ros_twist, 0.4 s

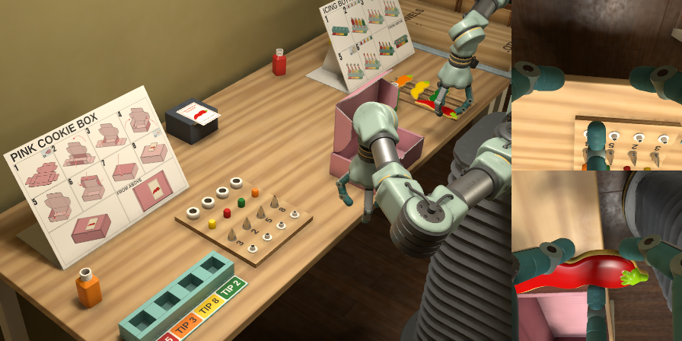R 351 -142 133, 7 -3 -100, -80 59 -7, 44, tips 0 -29 146, 26 15 146, -27 15 146. L 279 410 140, 0 0 -100, -59 81 0, 59, tips 0 38 139, 32 -19 139, -32 -19 139. Base. Camera -294 1496 1123, 52 -62 -59, -77 -64 1

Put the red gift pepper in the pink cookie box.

right_twist: {linear: {x: 0.007, y: 0.226, z: -0.041}, angular: {x: -0.01, y: -0.02, z: 0.44}}
right_gripper: {position: 0.030}
right_thumb: {thumb_x: 0.000, thumb_y: -0.002, thumb_z: -0.001}
right_index: {index_x: 0.000, index_y: 0.000, index_z: 0.000}
right_middle: {middle_x: 0.000, middle_y: 0.000, middle_z: 0.000}
left_twist: {linear: {x: 0.000, y: 0.001, z: 0.000}, angular: {x: 0.00, y: 0.00, z: 0.00}}
left_gripper: {position: 0.059}
left_thumb: {thumb_x: 0.000, thumb_y: 0.000, thumb_z: 0.000}
left_index: {index_x: 0.000, index_y: 0.000, index_z: 0.000}
left_middle: {middle_x: 0.000, middle_y: 0.000, middle_z: 0.000}
cmd_vel: {linear: {x: 0.000, y: 0.000}, angular: {z: 0.000}}
